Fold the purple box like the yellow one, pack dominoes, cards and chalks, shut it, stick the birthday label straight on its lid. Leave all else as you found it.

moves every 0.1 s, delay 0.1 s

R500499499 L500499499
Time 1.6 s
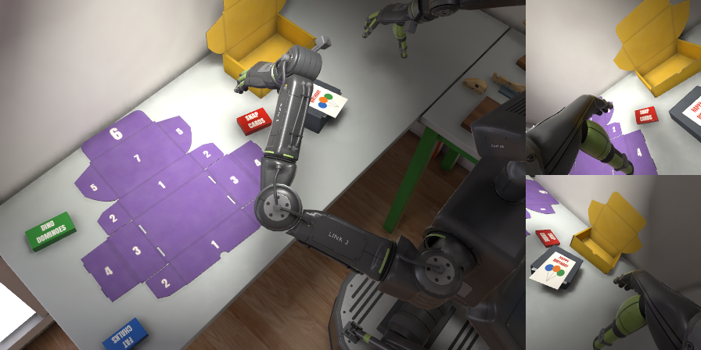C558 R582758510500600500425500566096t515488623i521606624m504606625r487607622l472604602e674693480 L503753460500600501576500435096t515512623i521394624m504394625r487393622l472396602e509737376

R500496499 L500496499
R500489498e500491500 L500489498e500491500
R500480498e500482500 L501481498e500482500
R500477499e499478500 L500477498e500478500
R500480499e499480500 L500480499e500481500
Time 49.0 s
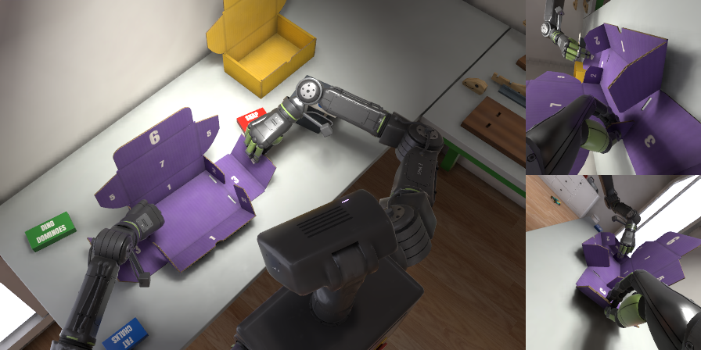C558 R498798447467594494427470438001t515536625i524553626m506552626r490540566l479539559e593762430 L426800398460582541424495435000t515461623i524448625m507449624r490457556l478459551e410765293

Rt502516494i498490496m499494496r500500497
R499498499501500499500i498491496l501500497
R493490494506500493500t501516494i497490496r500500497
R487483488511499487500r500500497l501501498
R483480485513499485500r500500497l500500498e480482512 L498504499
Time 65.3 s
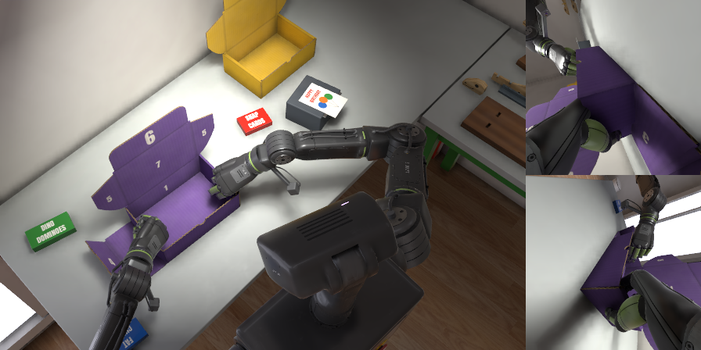C558 R476801426463585538425496434006t515535623i522556622m506556622r489544557l478542551e585764432 L425800396442550564424496435000t515461624i524447625m506448625r490457556l478459551e415774279

Rr500499499l500500499
hold
R505521502496500499500i499490495
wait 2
Rt505531485i498492496m499492495
Rt504524490i499496498m499495497
Rt502516495i500499500m499499500
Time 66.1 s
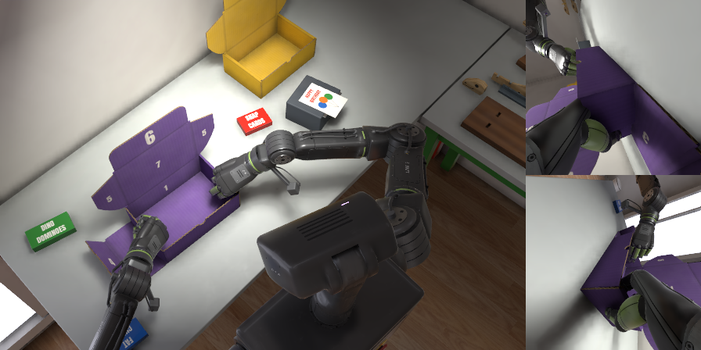C558 R476802426463585538425496434005t515535623i522555623m507555622r489545557l478542551e585764432 L425800396442550564424496435000t515461624i524447625m506448625r490457556l478459551e415774279

Rt502512496i500501500m499501500
Rt502509498i500502501m500502501
Rt502507499i500503501m500502501
Rt501506499m500502501
Rt501505499i500502501
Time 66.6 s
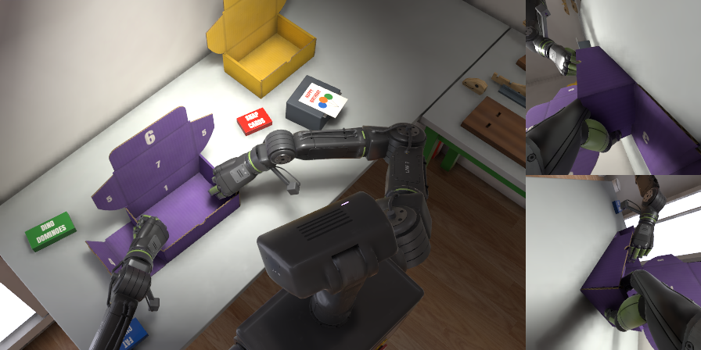C558 R476802426463585537425496434011t514533624i523560624m506559624r489544556l478542550e585764432 L425800396442550564424496435000t515461624i524447625m506448625r490457556l478459551e415774279

Rt501504499i500501500m500501500r500499500l501500501
Rt501507498i500499500m500499500r501498502l501499502
Rt503520493i499492497m500493497l501499503
Rt505532485i498486494m500487493l501500502
R505521502t505536481i498485493m499485492r500499501l500501500
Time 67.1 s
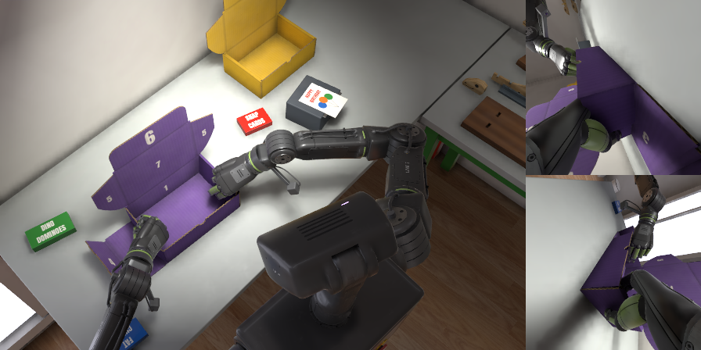C558 R476802426463585537425496434006t514534623i522556623m506556622r490544557l478541553e585764432 L425800396442550564424496435000t515461624i524447625m506448625r490457556l478459551e415774279

Rt506536481i498488495m499488494r500499500
Rr500499499l500500499
Rl500500499
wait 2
Rt504529487i500494498m500493497
Rt503522492i501498500m500497499
Rt502516495i501501501m500500501
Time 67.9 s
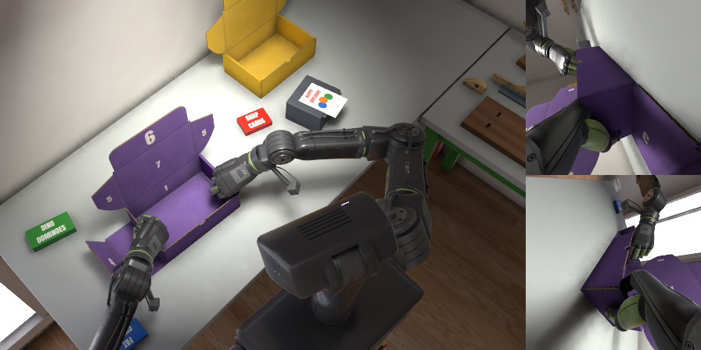C558 R476802426463585537425496434003t514535623i521553622m506554622r489545557l478542551e585764432 L425800396442550564424496435000t515461624i524447625m506448625r490457556l478459551e415774279

Rt502512497i501502501m500501501
Rt502510497i500503501m500502501
Rt502508498i500503501m500502501
Rt502507499i500503501m500502501
Rt502506499
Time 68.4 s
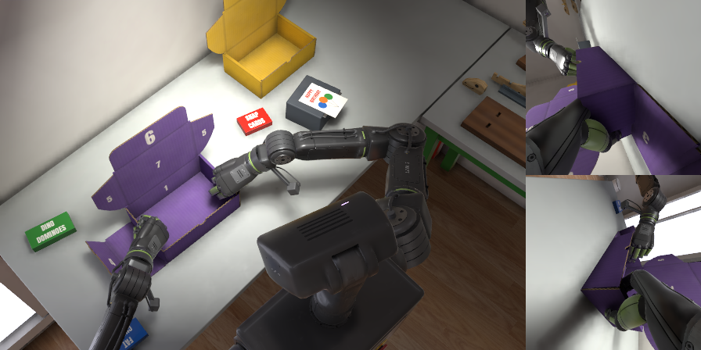C558 R476802426463585537425496434008t514533624i523557624m506557623r489544557l478542551e585764432 L425800396443550564424496435000t515461624i524447625m506448625r490457556l478459551e415774279

Rt502509498i501500500r500498501l501500501 Lt501484494i498505498
Rt503521492i499493497m500494497r501498502l501499502
Rt505534484i498487495m499488494
R504521502t506537481i498487494m499487493r500499500l501500500
Rt506538480i498487494m499487493l500501499
hold
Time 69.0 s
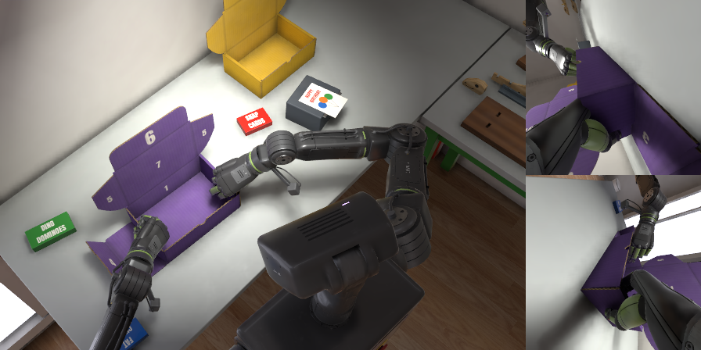C558 R476802426463585537425496434005t514534624i523554623m505555623r489544557l478541552e585764432 L426800396442550564424496435000t515461624i523447625m506448625r490457556l478459551e415774279

Rm500487493
Rr501499499
hold
hold
Rt505536483i498490496m497490495r500499499l500500499
Rt504528488i499494498m497494497
